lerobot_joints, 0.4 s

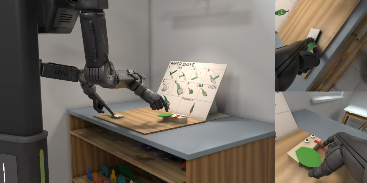R joints 5 -1 -3 80 -48 -77 129, 479 -312 70, 48 -17 -86, -31 -95 2, 44, tips 13 0 104, 13 78 105, 5 36 62, -8 34 56, -18 33 50. L joints 26 13 -60 74 27 -57 5, 431 3 24, -19 18 -97, -67 70 26, 0, tips 22 -70 73, 23 -123 78, 4 -34 53, -8 -32 49, -20 -31 45. Torso joints 912. Base. Camera -969 -843 381, 90 40 -15, 40 -92 -1
{"right_j1.pos": 5.0, "right_j2.pos": -1.0, "right_j3.pos": -3.0, "right_j4.pos": 79.9, "right_j5.pos": -48.0, "right_j6.pos": -77.4, "right_j7.pos": 128.8, "right_grip.pos": 55, "right_thumb_x.pos": 12.6, "right_thumb_y.pos": 0.4, "right_thumb_z.pos": 104.5, "right_index_x.pos": 12.9, "right_index_y.pos": 78.2, "right_index_z.pos": 105.1, "right_middle_x.pos": 5.0, "right_middle_y.pos": 36.5, "right_middle_z.pos": 62.2, "right_ring_x.pos": -8.2, "right_ring_y.pos": 33.7, "right_ring_z.pos": 55.6, "right_little_x.pos": -17.8, "right_little_y.pos": 32.5, "right_little_z.pos": 50.4, "left_j1.pos": 25.6, "left_j2.pos": 12.7, "left_j3.pos": -60.0, "left_j4.pos": 73.9, "left_j5.pos": 27.5, "left_j6.pos": -56.6, "left_j7.pos": 4.5, "left_grip.pos": 0, "left_thumb_x.pos": 22.2, "left_thumb_y.pos": -70.2, "left_thumb_z.pos": 73.3, "left_index_x.pos": 23.0, "left_index_y.pos": -123.2, "left_index_z.pos": 78.0, "left_middle_x.pos": 4.2, "left_middle_y.pos": -34.2, "left_middle_z.pos": 53.4, "left_ring_x.pos": -7.9, "left_ring_y.pos": -31.7, "left_ring_z.pos": 49.1, "left_little_x.pos": -19.6, "left_little_y.pos": -31.1, "left_little_z.pos": 45.4, "t1.pos": 912.5, "forward.pos": 0.0, "left.pos": 0.0, "turn_left.pos": 0.0}

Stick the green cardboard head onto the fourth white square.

{"right_j1.pos": 7.2, "right_j2.pos": -1.2, "right_j3.pos": -2.5, "right_j4.pos": 76.9, "right_j5.pos": -47.9, "right_j6.pos": -79.0, "right_j7.pos": 132.8, "right_grip.pos": 55, "right_thumb_x.pos": 12.6, "right_thumb_y.pos": 0.5, "right_thumb_z.pos": 104.6, "right_index_x.pos": 12.8, "right_index_y.pos": 78.0, "right_index_z.pos": 105.2, "right_middle_x.pos": 5.1, "right_middle_y.pos": 36.2, "right_middle_z.pos": 62.1, "right_ring_x.pos": -8.3, "right_ring_y.pos": 33.6, "right_ring_z.pos": 55.9, "right_little_x.pos": -17.8, "right_little_y.pos": 32.5, "right_little_z.pos": 49.8, "left_j1.pos": 25.9, "left_j2.pos": 12.2, "left_j3.pos": -60.1, "left_j4.pos": 73.0, "left_j5.pos": 27.4, "left_j6.pos": -57.1, "left_j7.pos": 4.6, "left_grip.pos": 0, "left_thumb_x.pos": 22.6, "left_thumb_y.pos": -70.2, "left_thumb_z.pos": 73.4, "left_index_x.pos": 22.1, "left_index_y.pos": -121.4, "left_index_z.pos": 81.3, "left_middle_x.pos": 4.2, "left_middle_y.pos": -34.2, "left_middle_z.pos": 53.3, "left_ring_x.pos": -7.9, "left_ring_y.pos": -31.7, "left_ring_z.pos": 49.0, "left_little_x.pos": -19.6, "left_little_y.pos": -31.1, "left_little_z.pos": 45.4, "t1.pos": 912.7, "forward.pos": 0.1, "left.pos": 0.0, "turn_left.pos": 0.0}
